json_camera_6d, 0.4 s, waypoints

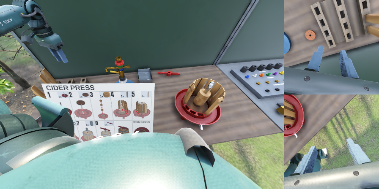R 478 92 214, 10 42 90, 93 29 -24, 66. L -425 -186 548, 0 64 77, -92 -30 25, 36. Base. Head 22 50. Camera 535, 0 -64 -77
{"right": {"position": [0.478, 0.092, 0.214], "rotation": [0.359, -0.859, 0.365, 0.928, 0.287, -0.236], "gripper": 0.066}, "left": {"position": [-0.425, -0.186, 0.548], "rotation": [-0.389, 0.709, -0.589, -0.921, -0.298, 0.250], "gripper": 0.036}, "base": [0.000, 0.000, 0.000], "head": [0.379, 0.880]}

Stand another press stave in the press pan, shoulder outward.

{"right": {"position": [0.477, 0.092, 0.215], "rotation": [0.355, -0.858, 0.372, 0.930, 0.284, -0.232], "gripper": 0.066}, "left": {"position": [-0.538, -0.154, 0.549], "rotation": [0.058, 0.766, -0.640, -0.998, 0.038, -0.045], "gripper": 0.036}, "base": [0.000, 0.000, 0.000], "head": [0.378, 0.878]}
